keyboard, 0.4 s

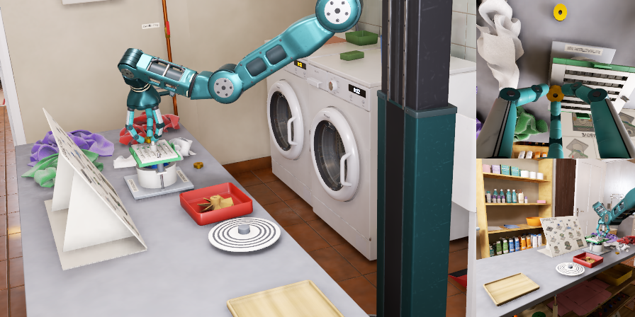R -300 568 1761, 0 100 0, -7 0 -100, 24, tips 0 -22 151, 17 10 151, -17 10 151. Base. Camera 1514, -2 35 94, 100 7 0

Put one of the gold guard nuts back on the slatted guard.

> f1 w1 e22 x13 thumb 0 -7 3 index 10 6 5 middle -9 6 4
